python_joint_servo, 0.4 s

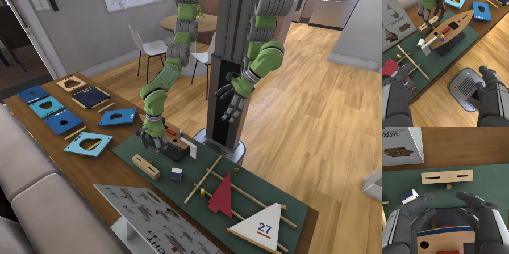R joints -24 12 45 35 144 101 -94, 587 8 842, 18 -1 -98, -5 -100 1, 43, tips 18 -30 147, 18 29 147, -18 29 146, -18 -29 147. L joints 30 -39 32 136 104 -156 103, 322 179 984, 37 -41 -83, -71 -71 4, 126, tips 18 74 147, 18 -74 147, -18 -74 147, -18 74 147. Torso joints 747. Base. Camera 878 447 1452, -56 -45 -70, -62 79 -1
right.servo_j([-0.427, 0.216, 0.791, 0.618, 2.507, 1.760, -1.640])
right.gripper.move(0.043)
right.move_thumb(0.018, -0.030, 0.147)
right.move_index(0.018, 0.029, 0.147)
right.move_middle(-0.018, 0.029, 0.146)
right.move_ring(-0.018, -0.029, 0.147)
left.servo_j([0.523, -0.676, 0.552, 2.371, 1.813, -2.721, 1.794])
left.gripper.move(0.126)
left.move_thumb(0.018, 0.074, 0.147)
left.move_index(0.018, -0.074, 0.147)
left.move_middle(-0.018, -0.074, 0.147)
left.move_ring(-0.018, 0.074, 0.147)
torso.move(0.747)
base.move(0.000, 0.000, 0.000)

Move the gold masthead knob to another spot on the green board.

right.servo_j([-0.380, 0.364, 0.593, 0.494, 2.622, 1.580, -1.634])
right.move_middle(-0.018, 0.030, 0.146)
right.move_ring(-0.018, -0.029, 0.146)
left.servo_j([0.525, -0.674, 0.549, 2.373, 1.818, -2.725, 1.797])
